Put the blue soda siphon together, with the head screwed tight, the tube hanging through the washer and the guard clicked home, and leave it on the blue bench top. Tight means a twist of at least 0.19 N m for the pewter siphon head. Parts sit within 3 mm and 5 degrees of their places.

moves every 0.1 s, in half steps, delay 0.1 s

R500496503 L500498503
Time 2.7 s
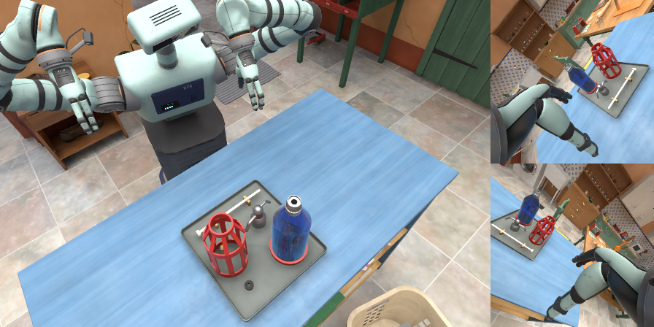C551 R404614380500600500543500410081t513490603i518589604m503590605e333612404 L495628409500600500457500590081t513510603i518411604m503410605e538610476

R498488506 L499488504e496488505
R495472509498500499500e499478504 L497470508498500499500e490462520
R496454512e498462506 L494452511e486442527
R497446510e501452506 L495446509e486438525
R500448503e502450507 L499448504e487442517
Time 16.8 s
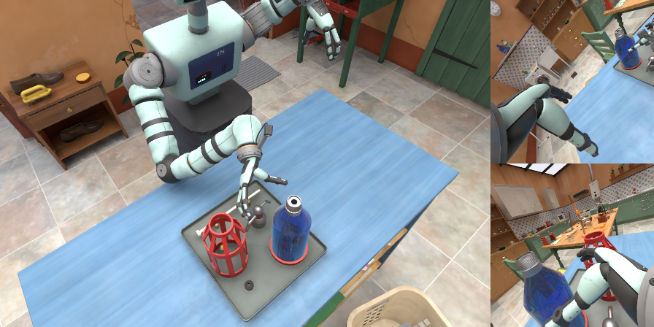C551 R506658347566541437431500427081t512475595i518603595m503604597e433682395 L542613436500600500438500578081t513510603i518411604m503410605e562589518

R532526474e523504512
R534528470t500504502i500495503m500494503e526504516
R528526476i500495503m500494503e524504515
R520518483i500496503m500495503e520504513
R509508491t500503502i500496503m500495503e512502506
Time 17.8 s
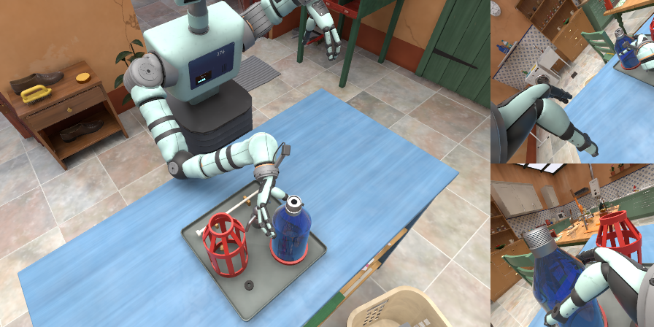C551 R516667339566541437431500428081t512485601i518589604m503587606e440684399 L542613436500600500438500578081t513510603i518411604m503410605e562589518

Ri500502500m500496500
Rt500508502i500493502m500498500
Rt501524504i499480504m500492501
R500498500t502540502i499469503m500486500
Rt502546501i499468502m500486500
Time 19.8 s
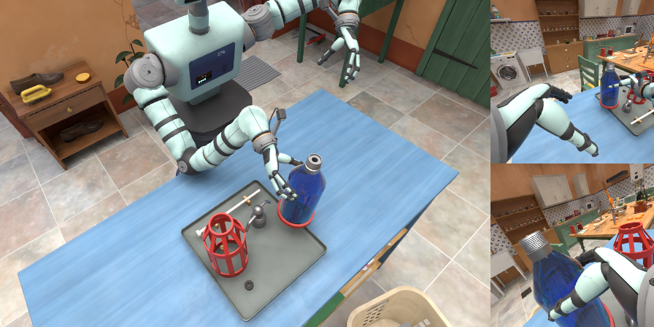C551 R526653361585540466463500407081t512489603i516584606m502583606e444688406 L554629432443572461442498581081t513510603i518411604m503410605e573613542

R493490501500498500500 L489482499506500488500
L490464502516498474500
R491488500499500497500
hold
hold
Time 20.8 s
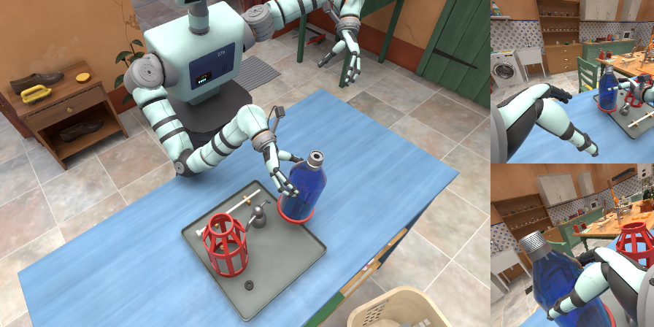C551 R525653360585541466463500407081t512490603i516584605m502584606e442687403 L554628431444574461441498581081t513510603i518411604m503410605e573613540

Rt506544500i500471501
hold
hold
R495488502 L496492503
R493472505e497478501 L493478505498500499500e503498495
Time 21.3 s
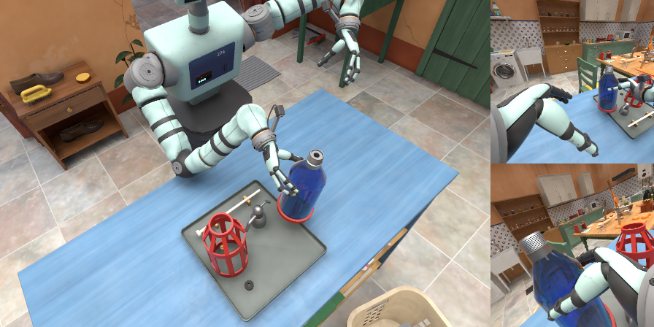C551 R525653361585541466463499407081t510490603i515584605m502584606e442686402 L554628432444573461441498581081t513510603i518411604m503410605e573613540

R494452508498500499500e492454503 L492460507e502486492
R492440507e490440506 L494448508e500474491
R493438505499500497500e492438507 L493444505e500474487
R496442503e493438505 L496448503e498472486
R497454501500500500500e491442504 L498458499e498472490
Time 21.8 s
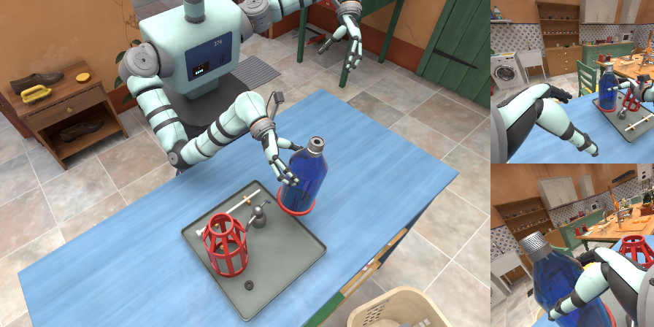C551 R525640362585539466463499407081t510490603i515584605m502584606e440671404 L553616433445573461442499581081t513510603i518411604m503410605e573606540

R496462500e490448506 L499464497e498474490
R496462500e490448506 L498464499e498476490
R497470501502500501500e487450504 L497472501e498478490
Re489466503 L497488501500500500500e500492491
R495494502 Le502504492
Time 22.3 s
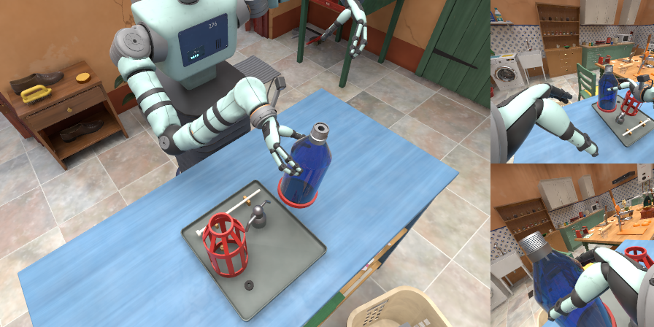C551 R525632361585540466463499407081t510490603i515584605m502584606e437658406 L553607432444573461442499581081t513510603i518411604m503410605e572599539

hold
hold
hold
R491496534498490499500 L494512511494500508500
R488506562499478497500 L493532519486500518500
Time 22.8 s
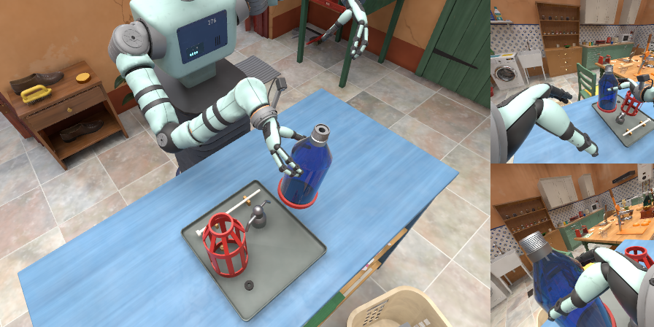C551 R525633361585541467464499407081t510490603i516584605m502584606e435660406 L554608431443572461442499581081t513510603i518411604m503410605e572601540

R489512578501472498500e469530508 L491548522483502525500
R490516585500470500500e465528507 L489556521481504528500
R489518587500468500500e464526508 L482564518480502530500
R489520587500466500500e464524508 L473568513479502532500
R487520586500466500500e461522507 L463570510477502531500
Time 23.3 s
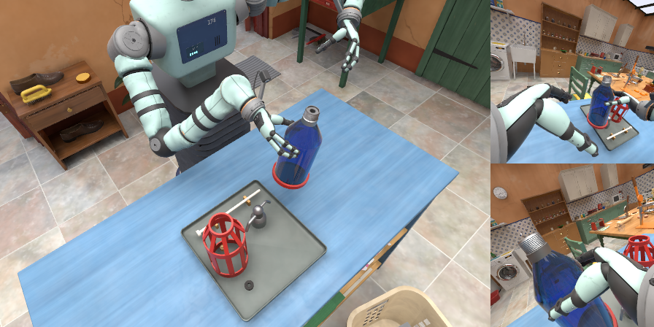C551 R523639382591540488488499401081t510490603i515584605m502584606e428667408 L551622436429551452443499582081t513510603i518411604m503410605e572610550

R483522584502466501500e459520506 L453574507478502529500
R481524585502466501500e455516504 L443576502480502530500
R478526581501466498500e453514503 L436576498481502528500
R476528577501466498500e451512504 L441564496484502523500
R475530575500468500500e452508502 L453544496489500517500
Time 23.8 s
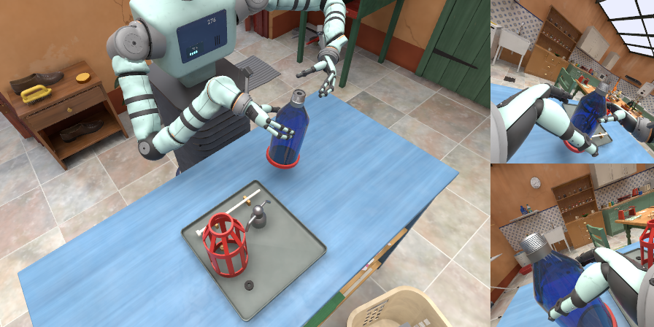C551 R519648407589541520522500403081t510490603i515584605m502584606e413674411 L536644436418516446445500584081t513510603i518411604m503410605e568640552

R476532568500470500500e453506503 L471522499494500508500
R479536561500472500500e457506505
R486536540500482500500e465506507
R490532520503492499500e476506508
R495518506 L497496501
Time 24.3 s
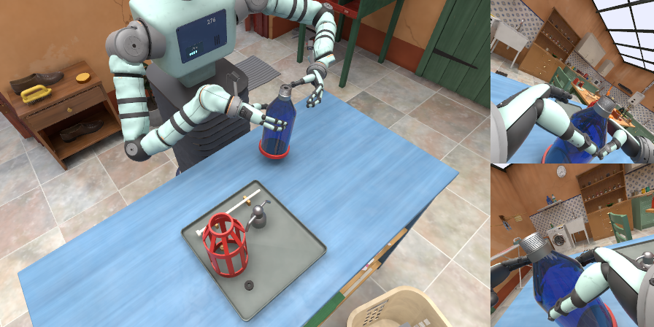C551 R514659423583541539543500410081t510490603i515584605m502584606e403677413 L532649435417509445445500584081t513510603i518411604m503410605e566646551

R496502503500498500500
hold
hold
L496496503500500500500
R496492500
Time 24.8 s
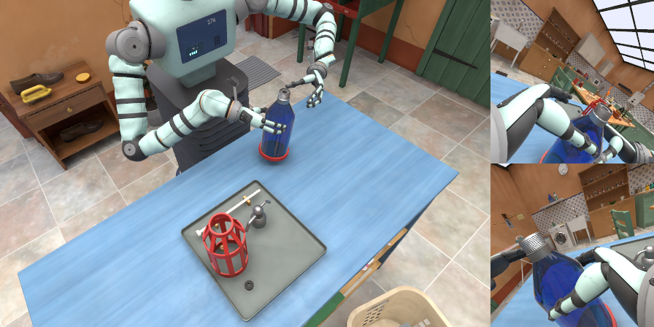C551 R514662423582541540544500410081t510490603i515584605m501584606e402677413 L532649435417509445445500584081t513510603i518411604m503410605e566646551

L495494502
L492492503
hold
hold
R495502502
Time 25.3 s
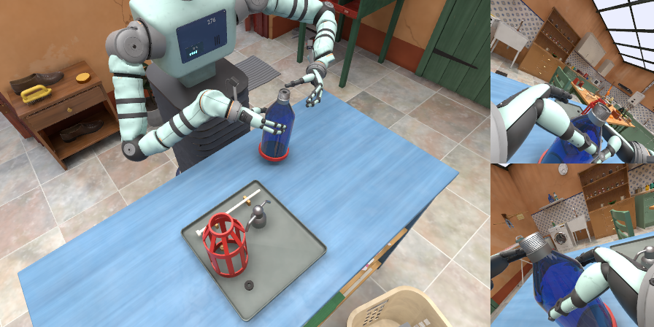C551 R514662423582541540544500410081t510490603i515584605m501584606e402677413 L531648435417509445445500584081t513510603i518411604m503410605e567645551

R495512502t508542500i502471501m501484500
R488510496
R480504490
R477500488
R477500488
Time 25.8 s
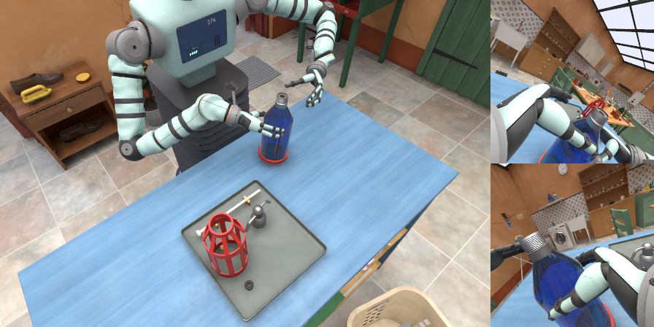C551 R512665422582541540544500410081t511490603i516584605m502584606e398677414 L531649436417509445445500584081t513510603i518411604m503410605e567645551

R477500488
R479500489
hold
R494494499
Rt504542500
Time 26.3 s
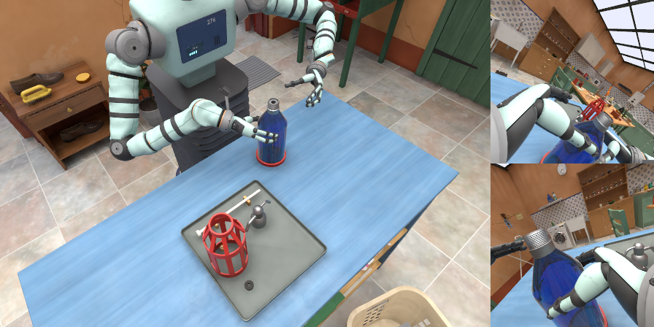C551 R508667419582540540544500410081t512490603i516585605m502584606e393676414 L531648435417509445445500584081t513510603i518411604m503410605e567645551

hold
R497498501t503532502i501478502m501488500
Rt501511502i500493501m500496500
R497494501t500499500i500501500m500501500
hold
Rt501499499i500501500m500501500
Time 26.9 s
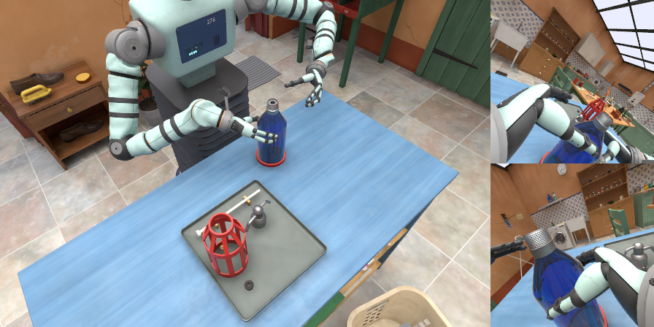C551 R507666419582540540544500410081t511488602i516587605m502585606e392676414 L531648436417509445445500584081t513510603i518411604m503410605e567645551

R499494502t502499500i500501500m500502500
Rt502497499i501504498m500506498
R499494502t502492496i502510494m501512495
R496492500t501493496i502511493m501509496
R477478492i502510493m501506497
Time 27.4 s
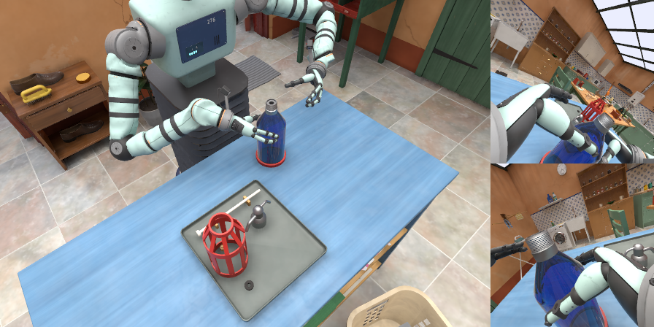C551 R508666419582540540544500410081t512481600i517593603m502594603e393676413 L531648436417509445445500584081t513510603i518411604m503410605e567645551

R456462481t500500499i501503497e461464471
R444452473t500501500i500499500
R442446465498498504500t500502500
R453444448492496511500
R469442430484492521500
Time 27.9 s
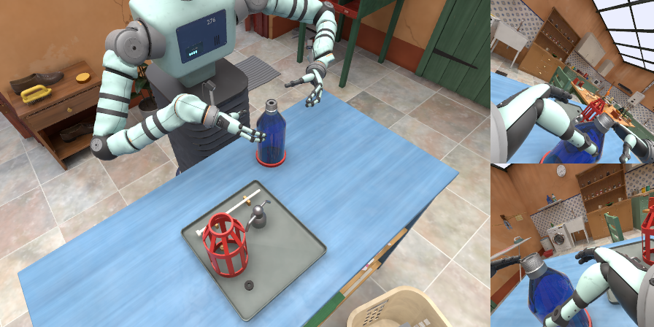C551 R495655411581543540545500411081t513481599i518597599m503598601e380659402 L531648436417509445445500584081t513510603i518411604m503410605e567645551

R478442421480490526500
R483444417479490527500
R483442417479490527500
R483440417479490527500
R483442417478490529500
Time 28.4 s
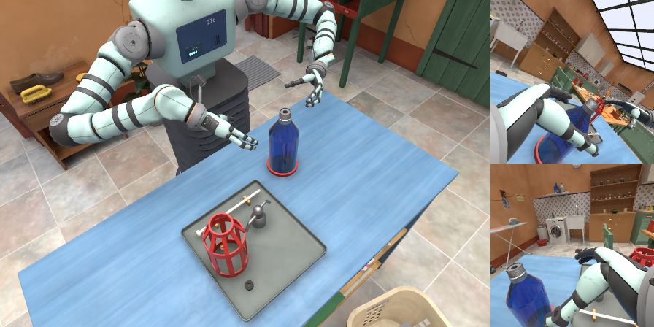C551 R490640388563569536554495416081t513482599i518597599m503598601e377627391 L531648435417509445445500584081t513510603i518411604m503410605e567645551

R483444417478490529500
R483448417479490527500
R483452419479490527500
R483462419478490529500
R485476420478492529500
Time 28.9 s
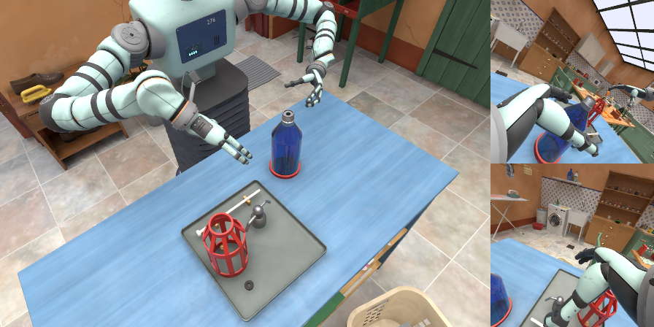C551 R485627363539589525564494423081t513482599i518597599m503598601e386615387 L531648435417509445445500584081t513510603i518411604m503410605e567645551

R485490420478492529500
R485504420476490528500
R486520418476490528500
R485530420477492526500
R487530434481494524500
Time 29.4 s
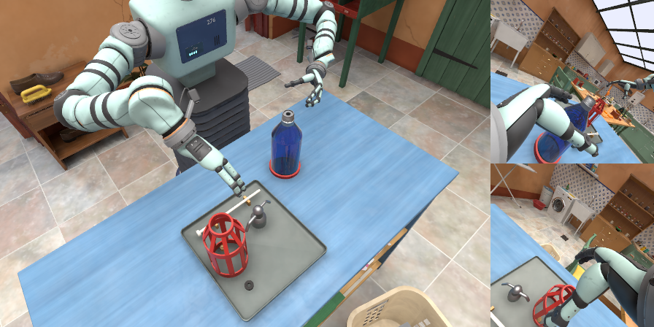C551 R480628342514598511571497430081t513482599i518597599m503598601e396612385 L531648435417509445445500584081t513510603i518411604m503410605e567645551

R489526452484496519500
R495514475490498511500
hold
hold
hold
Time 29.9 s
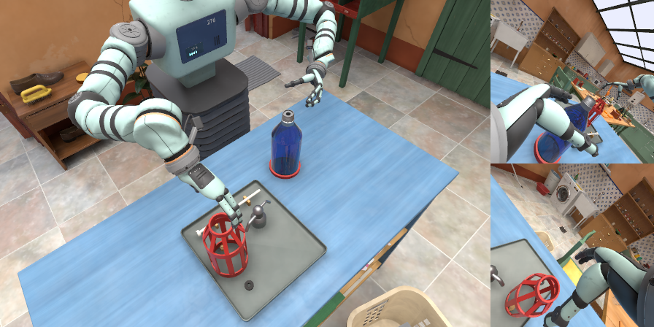C551 R478633330500600500574500433081t513482599i518597599m503598601e403613384 L531648435417509445445500584081t513510603i518411604m503410605e567645551

hold
hold
R499498502
R499498502
R499498502
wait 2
R499514502t500504502i500497502m501494503
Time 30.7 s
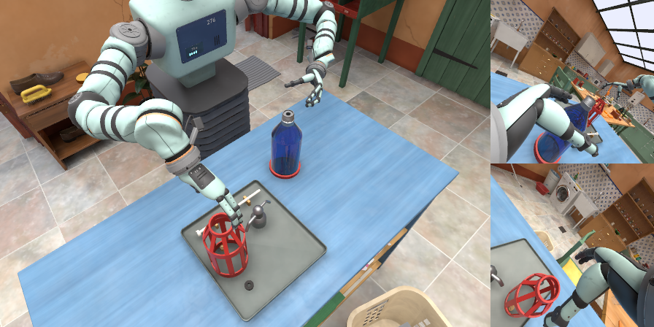C551 R478634330500600500574500433081t513482599i518597599m503598601e403614384 L531648435417509445445500584081t513510603i518411604m503410605e567645551

R499532502
R499538502t500503502i500497502m500494503
R497538501t500502501i500497502m500495502
R498538504t500502501i500497502m500495501
R498536504t500502502i500496503m500496501
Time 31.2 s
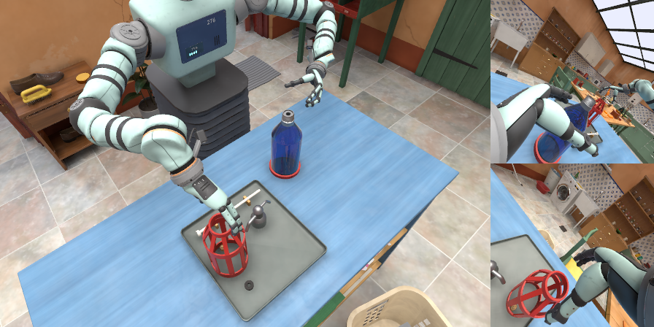C551 R478645330500600500574500433081t513486601i517593602m504589605e401619384 L531648435417509445445500584081t513510603i518411604m503410605e567645551

R499536502t500503502i500495502m500494500
R499530502t500504502i500495502m500495500
R499516502t500506502m500495500
Rm500495500
R498498504i500495501m500495500
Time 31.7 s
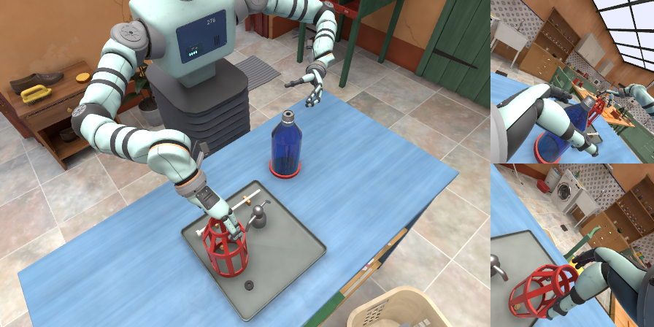C551 R478651330500600500574500433081t513491604i517587605m504582605e400622385 L531648435417509445445500584081t513510603i518411604m503410605e567645551

Rt500504501i500493501m500495500
Rt500507500m500495500
Rt500506500i500496500m500495500
Rt500504500i500497500m500495500
Rt500505500i500497500m500495500
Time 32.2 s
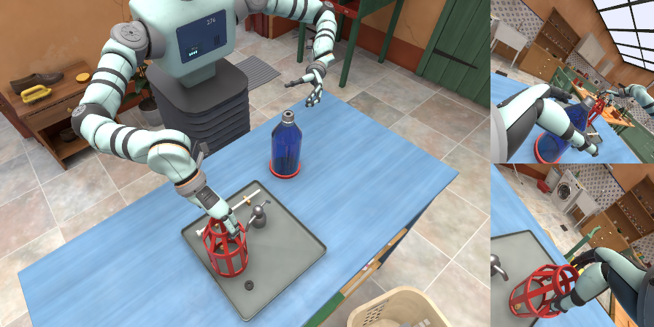C551 R478652330500600500574500433065t513499604i517579606m504574605e400622385 L531648435417509445445500584081t513510603i518411604m503410605e567645551

Rt500505500i500497500m500495500
Rt500505500i500497500m500495500
Rt500505500i500497500m500495500
Rt500505500i501497500m499500500
Rt499500500i501497500m500501500
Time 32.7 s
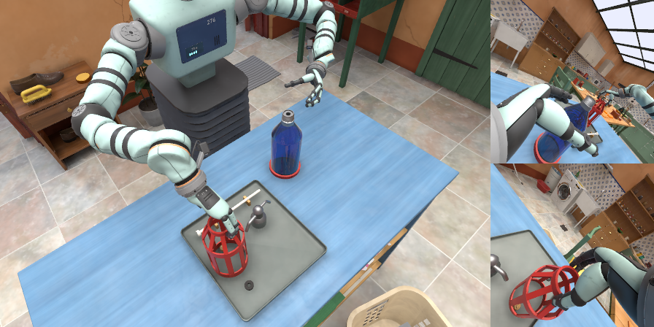C551 R478651330500600500574500433055t513504604i517575606m504569605e400622385 L531648435417509445445500584081t513510603i518411604m503410605e567645551

Rt500499500i500497500
Ri500496500
hold
Ri500496500
Ri500496500
Ri500496500
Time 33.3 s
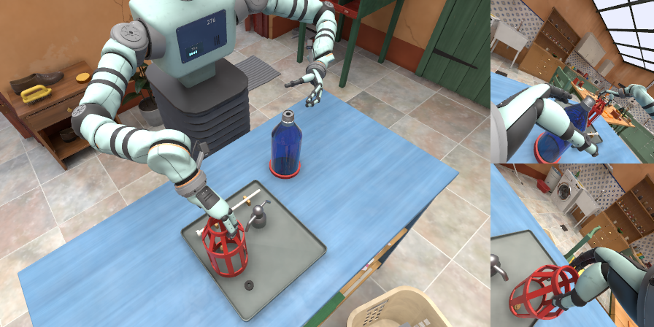C551 R478651330500600500574500433053t513504604i518569606m504570605e400622385 L531648435417509445445500584081t513510603i518411604m503410605e567645551

Rt500506500i500498500m500498500
R499496502t500499500i500506500m500505500
R499494502t500487498i500519497m500518498
Rt499478495i500527494m500526496
R499494502t500481495i500522494m500522496
R499494502t500489496m500512497
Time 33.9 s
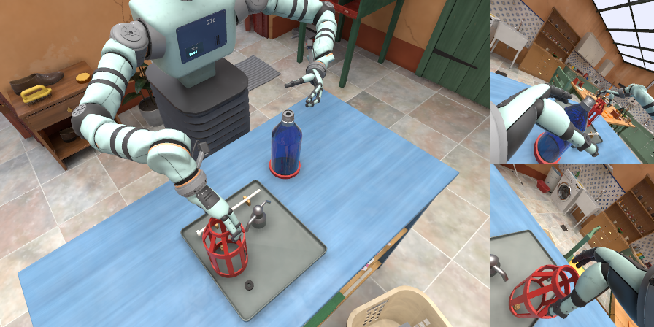C551 R478651330500600500574500433081t513489602i518590602m504590603e400622385 L531648435417509445445500584081t513510603i518411604m503410605e567645551

R498494504
R498494504t500498499m500501499
R499494502
R499494502
hold
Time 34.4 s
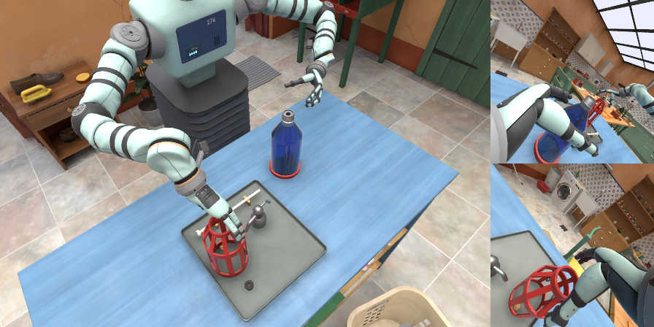C551 R478650330500600500574500433081t513482599i518597600m503598601e400622385 L531648435417509445445500584081t513510603i518411604m503410605e567645551

R499494502
R499490502
R498474504
R496454503
R498440504
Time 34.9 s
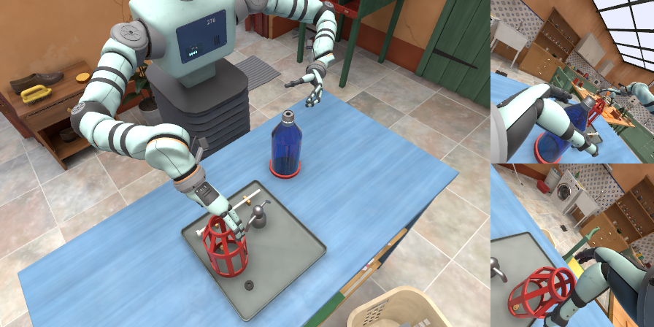C551 R478647330500600500574500433081t513482599i518597600m503598601e401621385 L531648435417509445445500584081t513510603i518411604m503410605e567645551

R499436502
R497450501
R498466504
R499482502
hold
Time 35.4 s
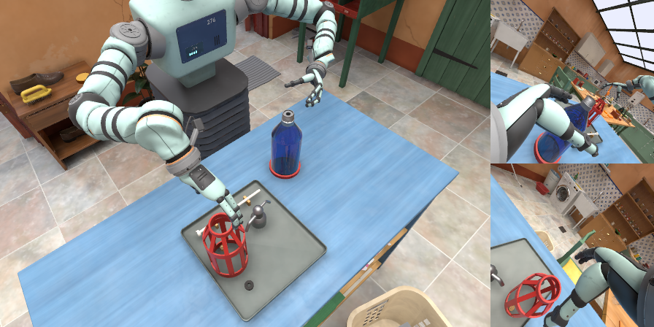C551 R478634330500600500574500433081t513482599i518597600m503598601e403614384 L531648436417509445445500584081t513510603i518411604m503410605e567645551

hold
R498496504
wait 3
R497514501t500505503i500496503m500495503
R497532501
R499538502t500505503i500494504m500495503
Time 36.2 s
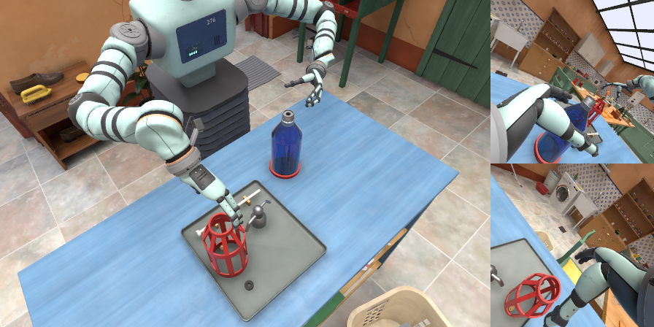C551 R478637330500600500574500433081t513483600i518596601m504595602e402616384 L531648436417509445445500584081t513510603i518411604m503410605e567645551

R499538502t500507503i500492504m500495503
R498538504500498500500t500507503i500492503m500495502
R498536504t500506502i500494502m500495501
R499536502t500504501i500496501m500495500
R499530502t500505501i500495500m500495500
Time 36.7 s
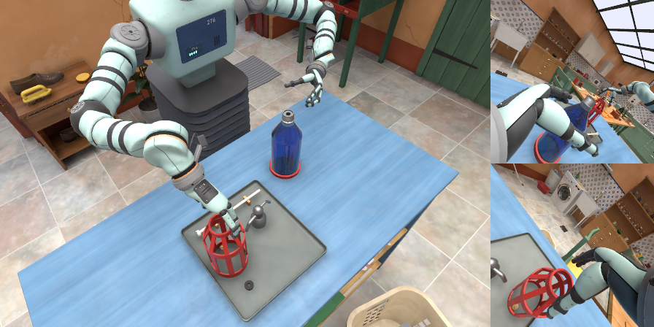C551 R478648330500600500575500434081t513492604i518586605m504588605e400622385 L531648435417509445445500584081t513510603i518411604m503410605e567645551

R498516504t500506500i500495500m500495500
Ri500496500m500495500
Rt500503500i500496500m500495500
R499496502t500504500i500496500m500495500
Rt500505500i500496500m500495500
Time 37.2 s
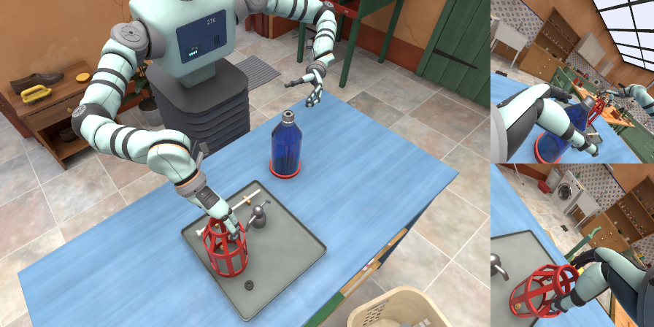C551 R478652330500600500575500434067t513499605i518578606m504580605e400623385 L531648435417509445445500584081t513510603i518411604m503410605e567645551

Ri500496500m500495500
Rt500504500i500496500m500495500
Rt500504500i500496500m500495500
Rt500504500i500496500m500495500
Rt500504500i500496500m500495500
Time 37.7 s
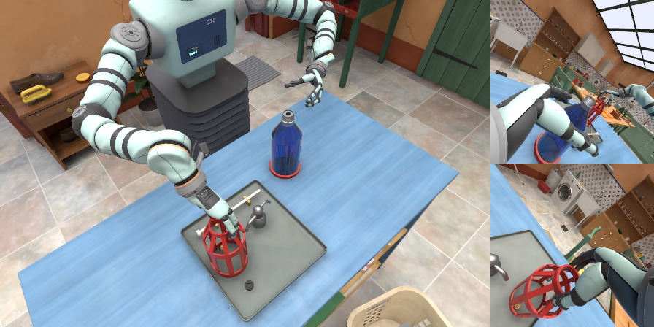C551 R478652330500600500575500434054t513506605i518572606m504572605e400623385 L531648435417509445445500584081t513510603i518411604m503410605e567645551

Rt500501500i500496500m499500500
Rt500506500m500498500
Rt501521498i500488499m500493499
Rt502535492i499480496m500488497
Rt503538490i499476495m500486497
Rt503538489i499474494m501484497
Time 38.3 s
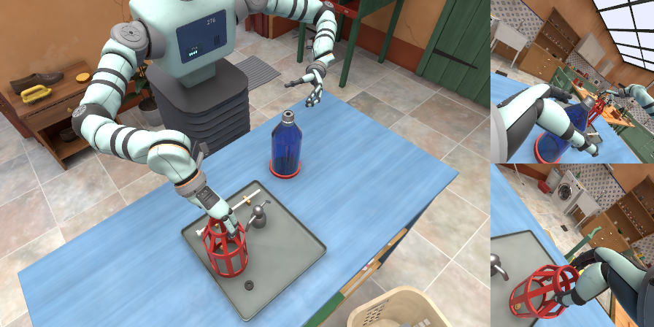C551 R478652330500600500575500434048t513509605i518569605m503571605e400623385 L531648435417509445445500584081t513510603i518411604m503410605e567645551

hold
Rt503538488
hold
R499492502
R500466504
R501436507
R508414520500498500500
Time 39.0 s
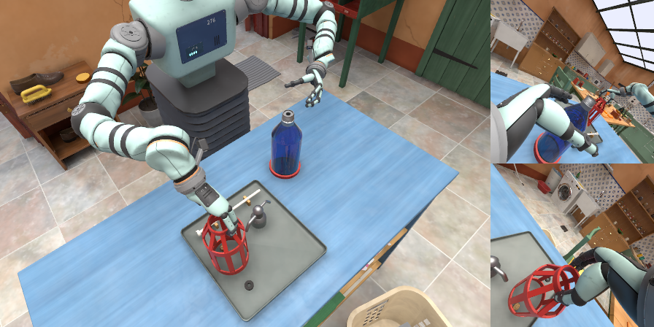C551 R479645330500600500575500434048t513510605i518569605m503570606e401620384 L531648435417509445445500584081t513510603i518411604m503410605e567645551

R516404535500494500500
R525410551500492500500
R533420562500492500500
R536430570500490500500
R538436574500488500500
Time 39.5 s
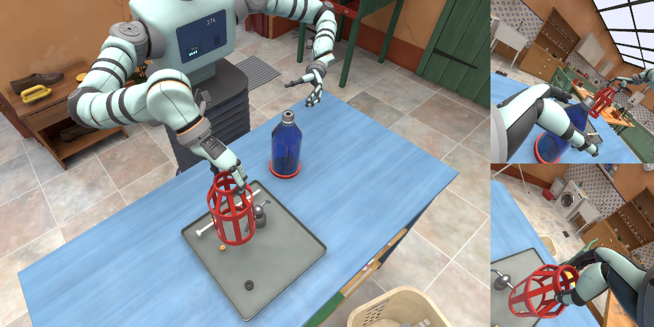C551 R486623345500600500579500439048t513510605i518569605m504570606e405609384 L531648435417509445445500584081t513510603i518411604m503410605e567645551

R539438577500486500500
R541436578501488498500
R539436577501488498500
R539438577500488500500
R539438577502488501500
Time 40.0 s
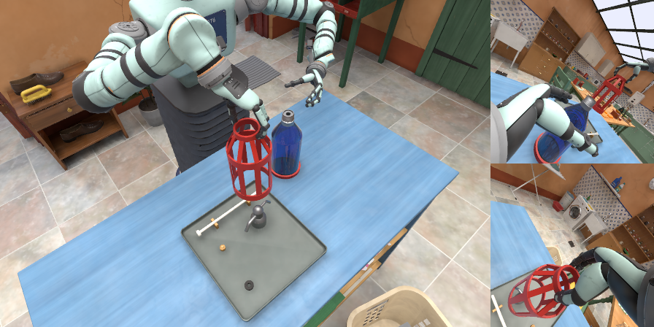C551 R497606366500600499586499449048t513510605i518569605m504570606e413599386 L531648435417509445445500584081t513510603i518411604m503410605e567645551

R539438577502488501500
R541440578501488498500
R542446580501488498500
R543456583500486500500
R545468587500486500500
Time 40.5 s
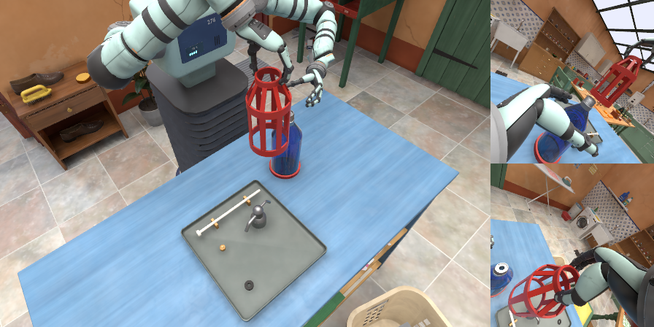C551 R509592388500600500592500460048t513510605i518569605m504570606e426587392 L531648436417509445445500584081t513510603i518411604m503410605e567645551

R546480589500486500500
R544490588501486498500
R535494575501488498500
R525494556501490498500
R512494529
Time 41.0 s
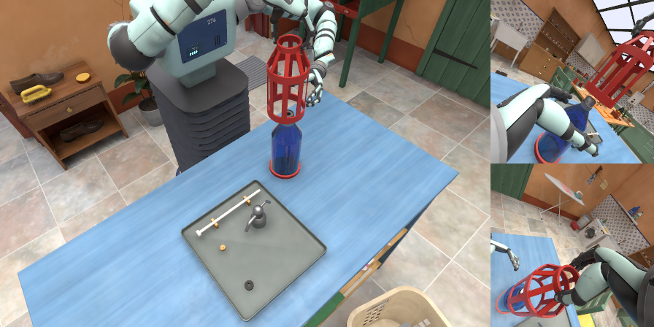C551 R521589409500600500596500471048t513510605i518569605m504570606e437583398 L531648436417509445445500584081t513510603i518411604m503410605e567645551

R501496507
R496498500
hold
hold
hold
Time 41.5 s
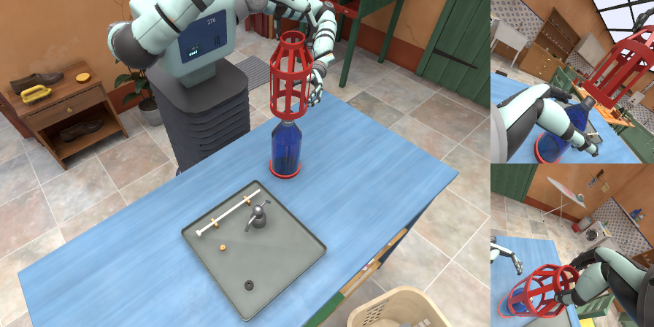C551 R521589410500600500596500471048t513510605i518569605m504570606e437583398 L531648436417509445445500584081t513510603i518411604m503410605e567645551

hold
R496496500
R494496499
hold
hold
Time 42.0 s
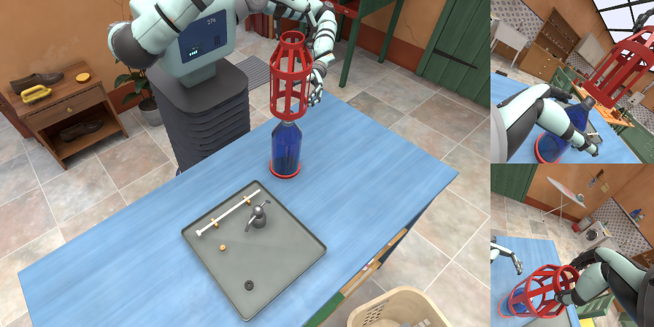C551 R521589410500600500596500471048t513510605i518569605m504570606e437583398 L531648436417509445445500584081t513510603i518411604m503410605e567645551

hold
R496528500497500501500
R498562499
R498584499497500501500
R498596499e497568476
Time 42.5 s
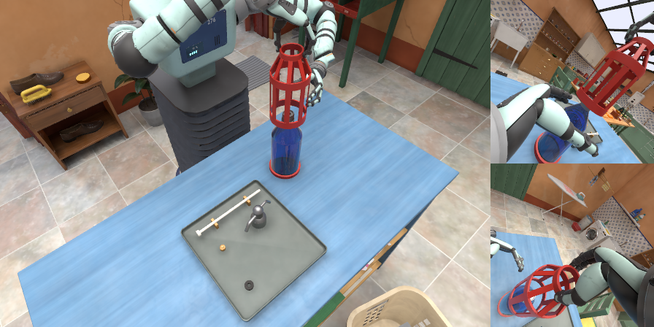C551 R521602410500600498596500471048t513510605i518569605m504570606e436590395 L531648436417509445445500584081t513510603i518411604m503410605e567645551

R498602499
R497604501
R497602501
R497600501
R497594501
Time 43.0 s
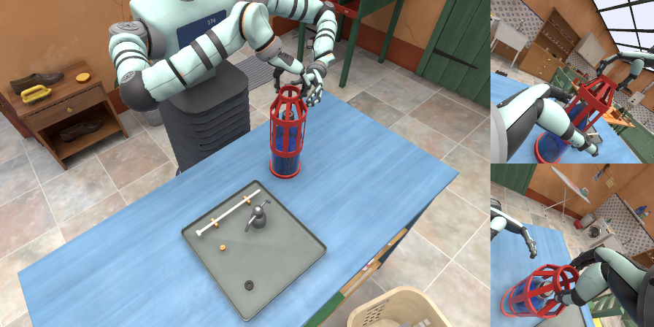C551 R521631409500600498596500471048t513510605i518569605m504570606e433609389 L531648436417509445445500584081t513510603i518411604m503410605e567645551

R496586500
R496560503
R496534503
R497520501
R497512501
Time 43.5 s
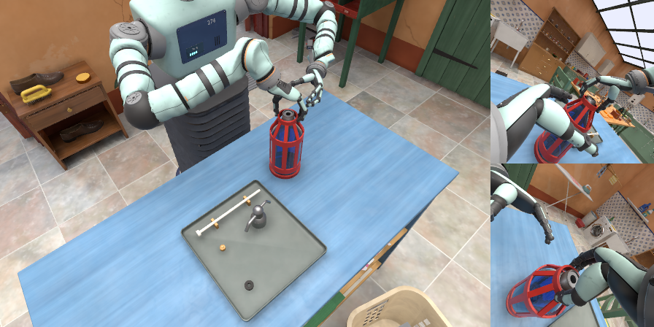C551 R521647410499600498596500471048t513510605i518569605m504570606e432619389 L531648436417509445445500584081t513510603i518411604m503410605e567645551

R497510501
R496512500
R496512500
R497516501
hold
